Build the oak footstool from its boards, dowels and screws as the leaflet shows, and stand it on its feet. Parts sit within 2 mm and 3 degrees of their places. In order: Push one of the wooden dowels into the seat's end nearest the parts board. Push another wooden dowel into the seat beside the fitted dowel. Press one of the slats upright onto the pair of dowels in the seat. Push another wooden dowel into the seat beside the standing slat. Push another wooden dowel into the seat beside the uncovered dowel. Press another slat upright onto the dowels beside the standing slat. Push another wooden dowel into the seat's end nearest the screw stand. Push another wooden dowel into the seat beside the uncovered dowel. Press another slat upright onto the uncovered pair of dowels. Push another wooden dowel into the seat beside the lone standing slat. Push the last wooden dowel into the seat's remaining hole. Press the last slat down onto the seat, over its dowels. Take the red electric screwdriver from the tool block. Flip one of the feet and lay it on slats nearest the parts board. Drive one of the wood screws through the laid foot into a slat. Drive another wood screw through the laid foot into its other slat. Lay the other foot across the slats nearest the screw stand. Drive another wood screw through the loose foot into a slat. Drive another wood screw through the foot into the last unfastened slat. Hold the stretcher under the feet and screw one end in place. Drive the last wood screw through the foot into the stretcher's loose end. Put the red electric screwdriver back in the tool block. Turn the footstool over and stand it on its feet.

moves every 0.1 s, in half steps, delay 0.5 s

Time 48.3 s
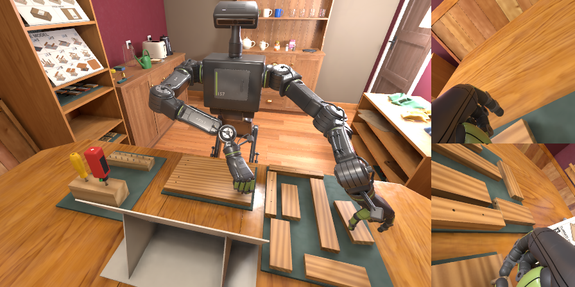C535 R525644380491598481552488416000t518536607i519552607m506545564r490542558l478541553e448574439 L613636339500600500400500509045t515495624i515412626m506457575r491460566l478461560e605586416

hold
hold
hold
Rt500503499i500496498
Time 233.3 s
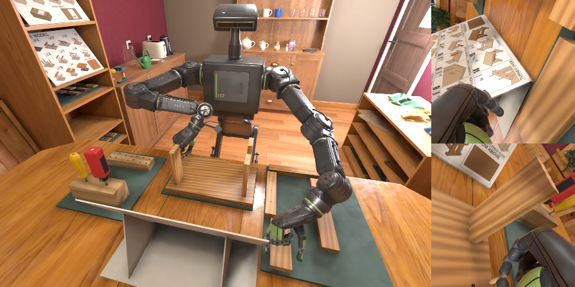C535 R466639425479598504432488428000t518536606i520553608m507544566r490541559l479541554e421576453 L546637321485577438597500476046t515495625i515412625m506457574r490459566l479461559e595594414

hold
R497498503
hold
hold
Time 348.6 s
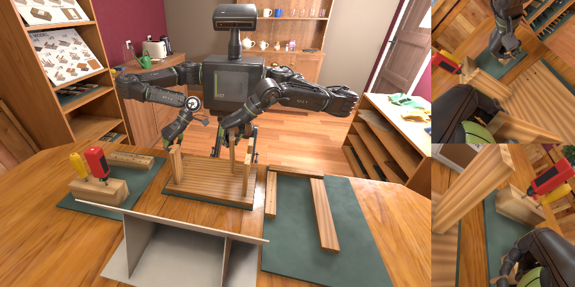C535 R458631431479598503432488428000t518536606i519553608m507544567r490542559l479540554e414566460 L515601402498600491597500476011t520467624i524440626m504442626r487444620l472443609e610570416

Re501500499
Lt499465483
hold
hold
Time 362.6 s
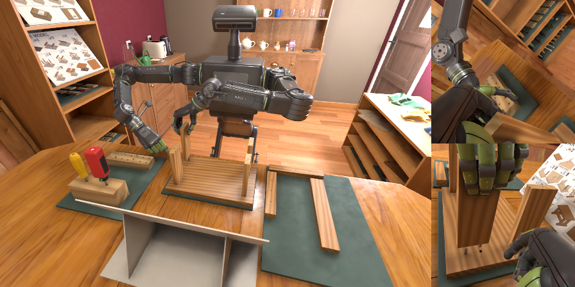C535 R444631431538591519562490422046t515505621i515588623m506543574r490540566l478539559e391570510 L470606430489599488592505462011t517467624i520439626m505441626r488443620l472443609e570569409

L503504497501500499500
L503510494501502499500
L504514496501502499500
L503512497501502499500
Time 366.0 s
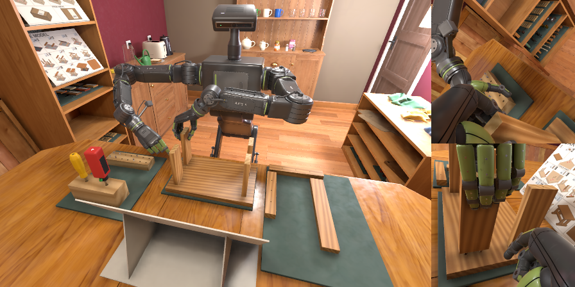C535 R445631431538591519562490422046t515505621i515588623m506543574r490540566l478539559e391569509 L470611429489599488591506459011t517467623i520439626m505441626r488443620l472443609e570572409

L504512501
hold
L503512500
hold
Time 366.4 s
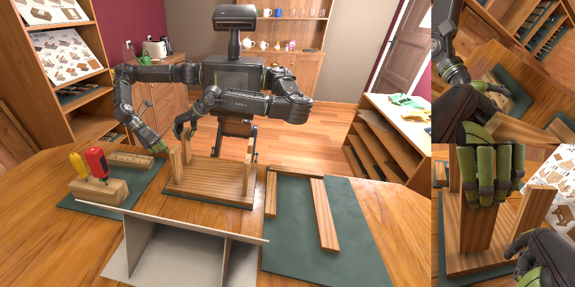C535 R445631431538591519562490422046t515505621i515588623m506543574r490540566l478539559e391569509 L470612429488599488591506459011t517467623i520439626m505441626r488443620l472443609e570572409

hold
R501492501 L503508500t500481494i500512496m500504499r500503499
R501486501 L503502500t501500500i500501500m500501500r500501500
R503482500 L503500500500500500500t500502500i500498500m500498500r500498500l500498500
R503480500 L503498500t500503500i500496500m500496500r500495500l500495500
R503476503 L504496501t499509499i500490499m500489499r500491500l500490500
R503474503 Lt498523500i500479499m500484499r500478501l501481502
R503472503 Lt498524500i500477499m499480500r500473501l498474501
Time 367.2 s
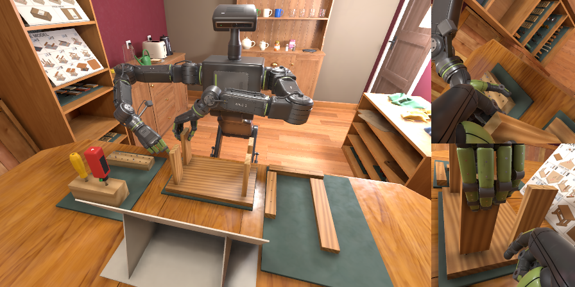C535 R444630431538591519562490422046t515505621i515588623m506543574r490540566l478539559e391569510 L470612429489599488591506459012t517467624i521439626m505441626r487444620l472443609e570572409

R503472506 L501494501t499516501m499482500l500482500
R502474507 L501474501i500494500l501489498
R502474507 L501450501t500501500
R502474510 L501436501l500497499
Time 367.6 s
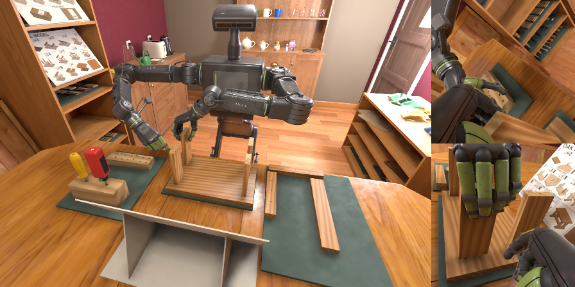C535 R444626431538591519562490422046t515505621i515588623m506543574r490540566l478539559e391568511 L470612429489599488591506459027t517475624i521431626m505433626r487436620l472435609e570572409

R502476513 L504438501500498500500
R503476514 L506450500506490500500l500499500
R503476514 L508468497513484501500
R502476513 L511484497516480501500
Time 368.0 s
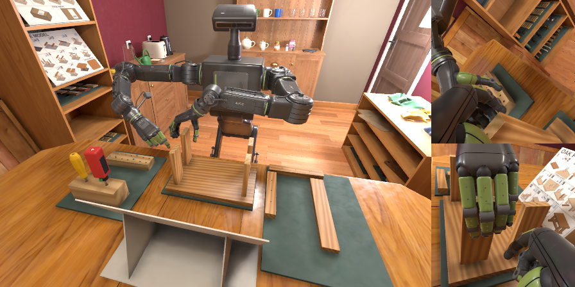C535 R444620432538591518562490422046t515505621i515588623m506543574r490540566l478539559e391568513 L470608429488599488591506459068t515495625i521412625m504413625r487412621l472411609e570569409

R502476513500498500500 L513494498517478502500e520496499
R503476514 L513498498517476502500
R502476516 L513498498518476501500
R502478516 L511498500518476501500
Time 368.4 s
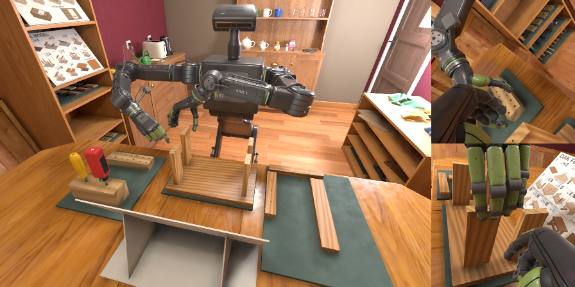C535 R444615435538591518562490422046t515505621i515588623m506543574r490540566l478539559e391568516 L471597429489599491593507463067t515494624i521412625m504412625r487412621l472409609e571565409

R502478513 L511498497518476501500
R502476513 L513500498518478501500
R502476513 L513500498517478502500
R503476514 L514498497517476502500
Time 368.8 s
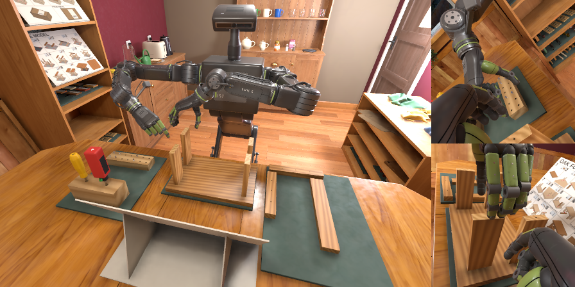C535 R444610437538591519562490422046t515505621i515588623m506543574r490540566l478539559e391568519 L473595429488599502597512481067t515494624i521412625m504412625r487412621l473410609e575565409

R502476516501498501500 L513498498518476501500
R500478514 L513498498518476501500
R502478513 L513498498518478501500
R503480511 L514498497518476501500
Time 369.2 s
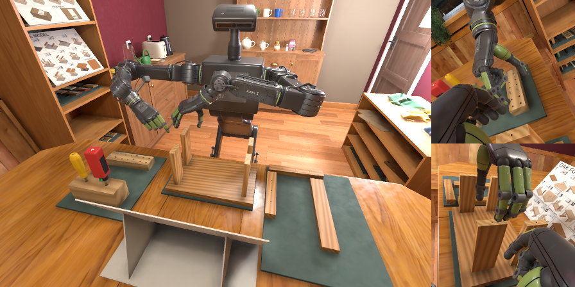C535 R444606440538591518562490422046t515505621i515588623m506543574r490540566l478539559e391568521 L475596428486598514599514500067t515494624i521412625m504412625r487412621l473410609e580566409

R502482510 L513498498516476501500
R503486508 L511500500516480501500
R503488506 L511498500513484501500
R502492504 L507498501507490501500
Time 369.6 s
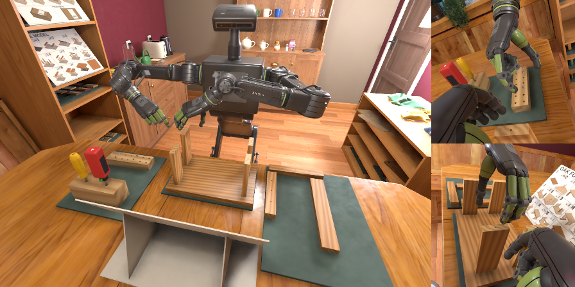C535 R444601443537591519563491423046t515505621i515588623m506543574r490540566l478539559e391568523 L477595428482595524597513520067t515494624i521412625m504412625r487412621l473410609e584567409

hold
hold
hold
hold
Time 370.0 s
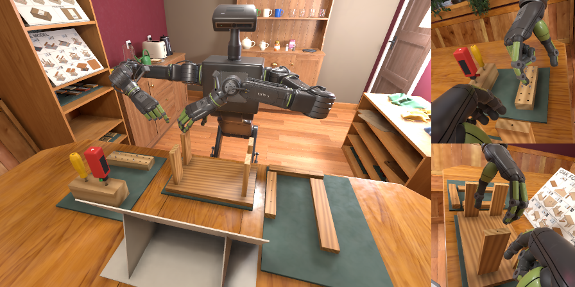C535 R444598444537591519563491423046t515505621i515588623m506543574r490540566l478539559e391568525 L479596428477592533592510537067t515494624i521412625m504412625r487412621l473410609e588568410

R504498501
R507498501
hold
hold
R501498501
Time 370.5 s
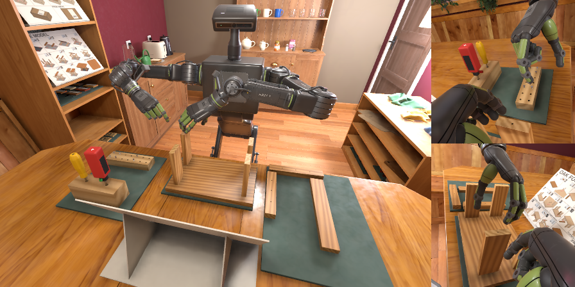C535 R444598445537591519563491423046t515505621i515588623m506543574r490540566l478539559e391568525 L479595428475591534591510540067t515494624i521412625m504412625r487412621l473410609e588568410

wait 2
Lt500502500i500497500m500505499r500501500
Lt500508501i498492501m500522490r500516496l501507502
Lt500513500i496486499m501537472r501536482l504532498
Lt500514499i495487498m501536460r502544459l507550477
Lt500510498m504520463r502528455l505539455
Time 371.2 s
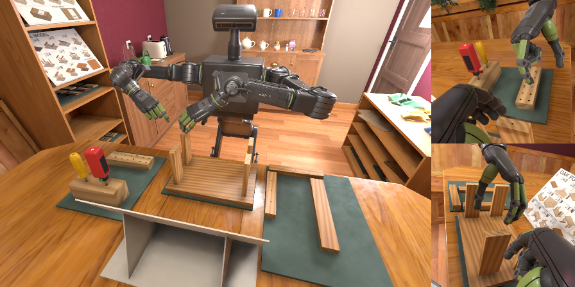C535 R444598445537591519563491423046t515505621i515588623m506543574r490540566l478539559e391568524 L479595428475591534591510540067t515494624i521412625m504412625r487412621l473410609e588568410

Lm501505480r501511470l501514457
Lm500501491r501502489l500500477
Lm500500496r501500498l500499491
R507498501 Lt500495501i500505501m500501498r500499495
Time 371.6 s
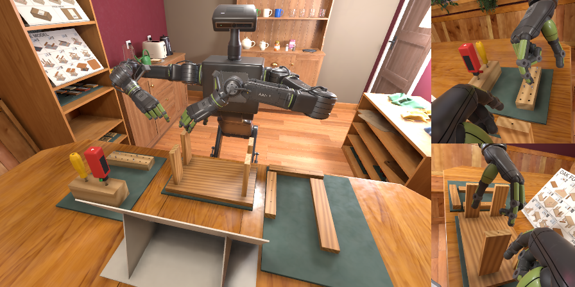C535 R444598445537591519563491423046t515505621i515588623m506543574r490540566l478539559e391568524 L479595428475591534591510540068t515507624i517398625m505450597r488450600l477446605e588568410

R530504495 Lt500488502i500511502
R555510488 Lt500485501i500514501r500500497
R565512487e499484469 L503506500t500494501i500505501
R560510488e499480472 L504514501t500491501i500510501m500500498r500500498l500499499
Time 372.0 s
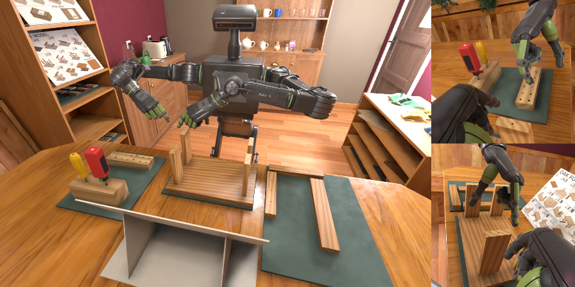C535 R444598445537591519563491423046t515505621i515588623m506543574r490540566l478539559e391568524 L479595428475591534591510540072t515512623i515395624m506456575r490460571l479461562e588568410

R553508490 L503518503t500497500i500503500m500500499r500500499
R545510493 L503518503t500500499i500501499
R527512498 L503518503t500501499i500499499m500500501r500500501l500500501e500506500
R510512501 L503516503t500495500i500506500l501500500e503504500
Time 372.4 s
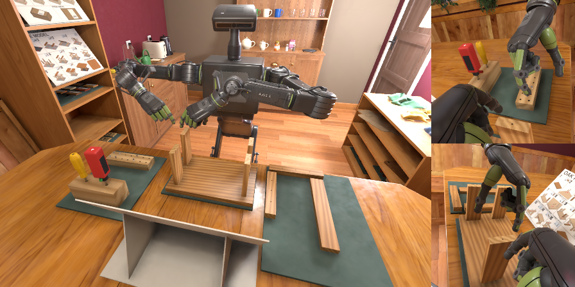C535 R454600442537591520563491423046t515505621i515588623m506543574r490540566l478539559e391566520 L479596428475591534591510540051t515499625i515408626m506457575r490460566l479461560e588568410

R503514503 L503516503t501478499i501522499m500500498r500500498l501500498e500506500
R502516504 L503518503t500495500i500506500m500499500r500501500l500501500
R502522504 L506526505t499506500i499497500m500500501r500500501
R502526504i499499500 L507534504t499512500i499493500l500500501
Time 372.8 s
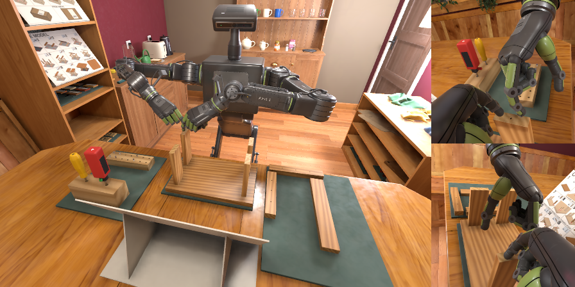C535 R463603440537591519563491423046t515505621i515588623m506543574r490540566l478539559e391563514 L479600428475591534591510540048t515497625i515411625m506457574r490460566l478460559e589570410

R503526506 L506536503i499494500
R503528506 L503538503i499495500
R502532504i500498500 L501542501i498495500
R502534504i500498501 L500544503
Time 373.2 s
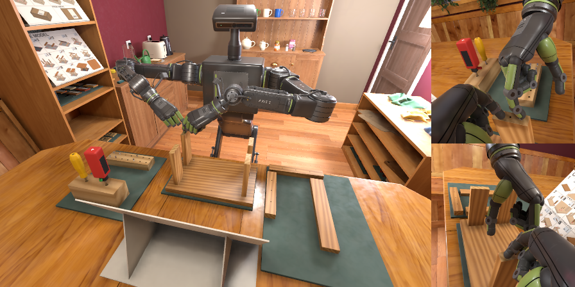C535 R463605440538591518562489423046t515505621i515589622m506543574r490540566l478539559e391565515 L479603428473591533591512540037t515488625i516416625m506456574r490460566l478461559e590572410

L500542503
Ri500497502 Li497497500
Rt499500500
Ri500497503 Li496499500
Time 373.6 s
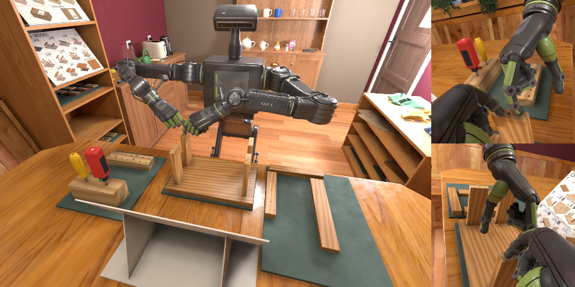C535 R463607441539591515561487422046t515505621i515590621m506543574r490540566l478539559e391566516 L480605428471590532590515540045t515495625i516412625m506457574r490460566l479461559e591574410

Ri500496503
R503528506i499496503 L497538500i496499500
R503530506 L497540500i496500500
R503532506 L497542500
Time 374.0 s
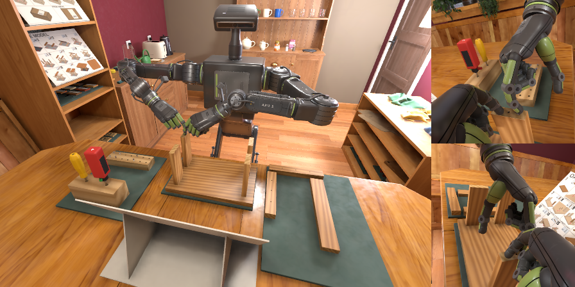C535 R463607441539591514561486422046t515505621i515589621m506543574r490540566l478539559e391566516 L481605428470590531590517540047t515495625i516410625m506457575r490460566l479461559e592575410

R503534506 L497544500
Rt499500500
Rt501500500 Li497501500
Rt501500500i499495501
hold
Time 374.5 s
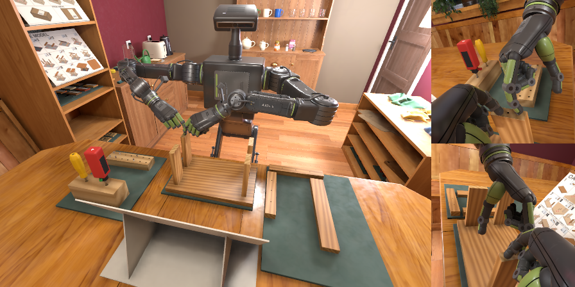C535 R463607441540591514561485422046t514505621i515589623m506543574r490540566l478539559e391566517 L480605428469590531590518540046t515495625i515410625m506457575r490460566l479461559e592575410

R503528506t500502499i499496500 L499538499t500495500i498508501
R503504506t499501499i500496499 L499514499t500489500i499508501
R496476507 L503484497
R465460511i500494499 L529464492t501500500i499505500
R431454515503500506500i500500499 L563452488t501492499i501514499m500500498r500500498l500500499
R418462506502506507500i500502500e502504524 L590460486498504496500t502479496i503524496m500500497r500500497l500500497e577478523
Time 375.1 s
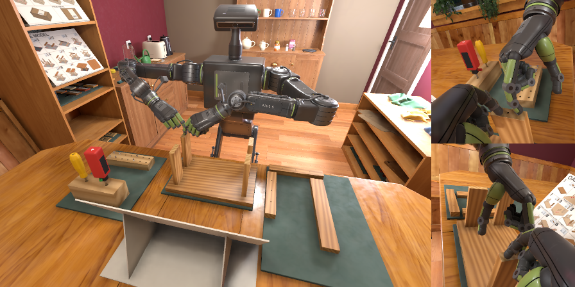C535 R463607441540591513561484422046t515505621i515589622m506543574r490540566l478539559e391566517 L480605428468590531590518540046t515495625i515410625m506457575r490460566l479461559e592575410

R417468486500514511500t501500500e503496514 L603474481493510496500t500499500i500503500m500500501r500501500l500500501e587488533
R429478458499522516500e499494501 L602488475487516496500t499506501i499494501m500500502r500500501e583498534
R444482437499528521500e499480472 L601498474481522494500r500500502l500500502
R455482431501528523500 L595498477477526492500
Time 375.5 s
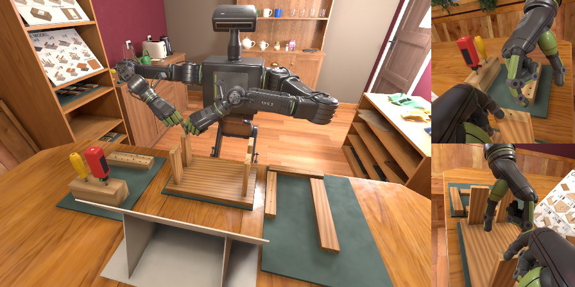C535 R457602442538591518562490422043t514506620i515585621m506543574r490540566l478539559e391567521 L484601427474591533591511540035t515487625i515417625m506457574r490460566l479461559e597571411

R458482431498528523500 L595500477477528492500
R458484433498530523500 L597502478477528492500
R458480433496530521500 L597500478476528494500l501500500
R458480431496530521500e508466456 L596500480476528494500
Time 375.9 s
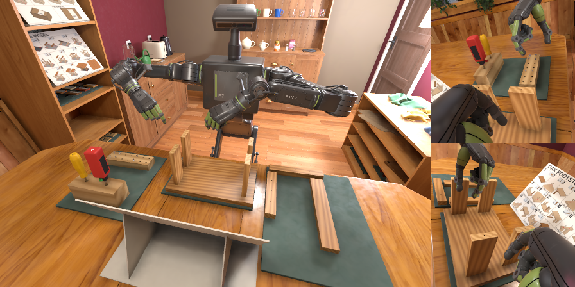C535 R440596437531594513552495415044t515506620i515587621m506543574r490540566l478539559e391565520 L506596422479594528594512531026t515482624i515424625m506457574r490460566l478461560e616570419

R458482431498530523500 L597500478476528494500
R458484431498530523500 L595500477476528494500
R458484431496530521500 L593506480477526492500
R458484431498530523500 L579532483480522492500
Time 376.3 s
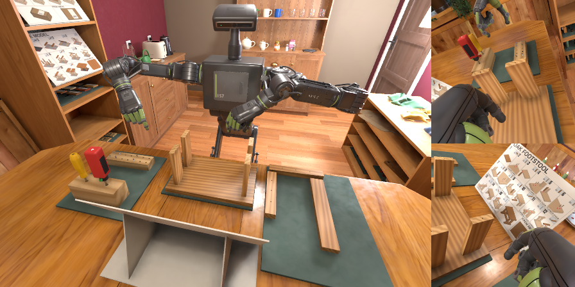C535 R429593421518598508533502406044t515506620i515587621m506543574r490540566l478539559e392559510 L527597416489598514599510510029t515484625i515423625m506457575r490460566l478461560e629571429

R458484431498530523500e526464440 L562562487484518496500
R457484429498530523500e532464440 L538586495491512497500
R458484431496528521500e535470437 L518598498496504499500
R464486442496524519500 L508602500496502499500
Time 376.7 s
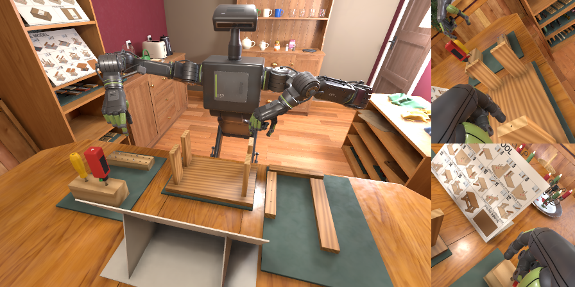C535 R419589406503600505510504401044t515506620i515587621m506543574r490540566l478539559e395552499 L548597411494600497599506488029t515484625i515423625m506457575r490460566l479461560e639572440

R472490454496520516500 L507598501
R482494475499512510500 L504586504
L502568504
L500536503
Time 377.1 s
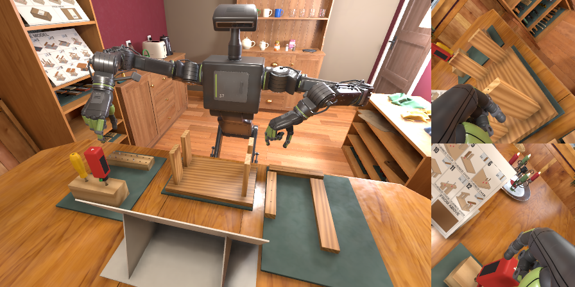C535 R409586390488599505487503401044t515506620i515587621m506543574r490540566l478539559e402545485 L559612408496599488597501476029t515484625i515423625m506457575r490460566l479461560e645575447

L500510503
hold
L499498501500502500500
R501498501
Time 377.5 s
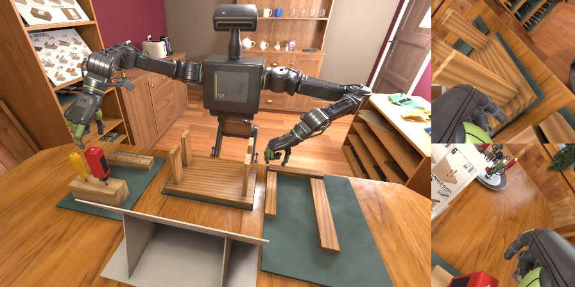C535 R404584382480598506475501403044t515506620i515587621m506543574r490540566l478539559e405543479 L561633407497599487597500476029t515484625i515423625m506457575r490460566l479461560e645579449

hold
hold
hold
R497498503
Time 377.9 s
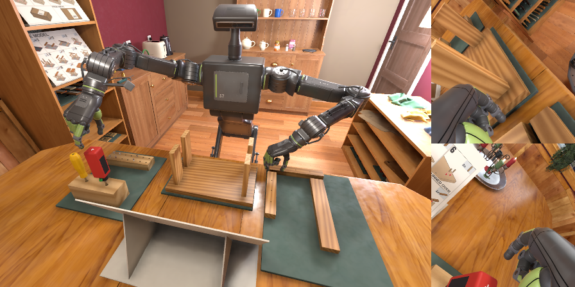C535 R403584382480598505475500403044t515506620i515587621m506543574r490540566l478539559e405543479 L561636408496599486597500476029t515484625i515423625m506457575r490460566l479461560e645579449

L497498503
hold
hold
hold
Ri500501500
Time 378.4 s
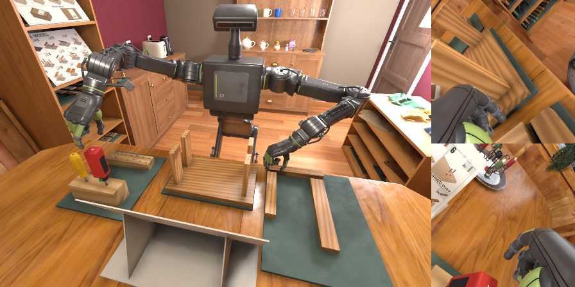C535 R403584382480598505475500403044t515506620i515587621m506543574r490540566l478539559e405543479 L561636407496599487597500475029t515484625i515423625m506457575r490460566l479461560e645579448

Rt501495502i501506502m499501511r500500503l501499501
Rt501490504i503512504m498511532r499502527l502497513
Rt499485503i505515503m498540547r497528551l499509538
Rt501488501i505508501m498559536r497556549l493540546
Rt500492499i503504500m500550516r499556526l492567525
Ri501502499m500525501r500537505l494549505
